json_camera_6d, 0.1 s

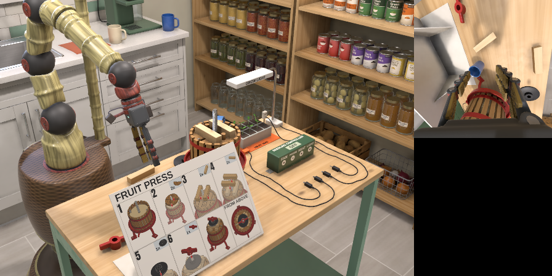R -178 63 1429, 28 91 30, -43 -16 89, 67. Base. Camera 948, -1 -87 -50
{"arm": {"position": [-0.178, 0.063, 1.429], "rotation": [-0.859, 0.374, -0.350, -0.432, -0.160, 0.888], "gripper": 0.067}, "base": [0.000, 0.000, 0.000]}

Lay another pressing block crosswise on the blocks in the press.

{"arm": {"position": [-0.190, 0.080, 1.430], "rotation": [-0.918, 0.344, -0.197, -0.283, -0.222, 0.933], "gripper": 0.067}, "base": [0.000, 0.000, 0.000]}
